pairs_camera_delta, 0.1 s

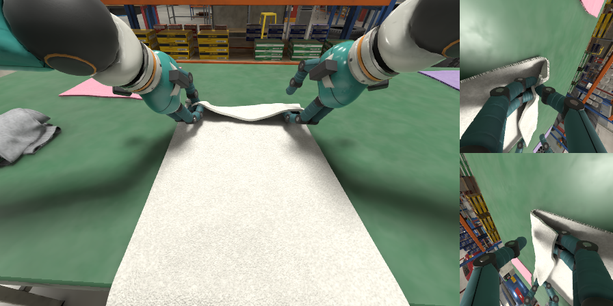R 130 -108 367, -29 5 96, 1 100 -5, 31, tips 0 -24 145, 12 23 147, -12 24 147. L -75 -106 378, 27 1 96, 1 -100 1, 0, tips 0 5 145, 12 -7 148, -12 -9 143. Base. Head 0 43. Camera 1037, 0 -73 -68

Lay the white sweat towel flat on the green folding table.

R: position x=+6 y=+9 z=-9 rotation rx=-2.5 ry=-0.7 rz=+0.0 grip=-1 thumb thumb_x=+0 thumb_y=-1 thumb_z=+0 index index_x=+0 index_y=+1 index_z=+0 middle middle_x=+0 middle_y=+0 middle_z=+0 | L: position x=+0 y=+0 z=+0 thumb thumb_x=+0 thumb_y=-22 thumb_z=-13 index index_x=+0 index_y=+21 index_z=-11 middle middle_x=+0 middle_y=+10 middle_z=-4
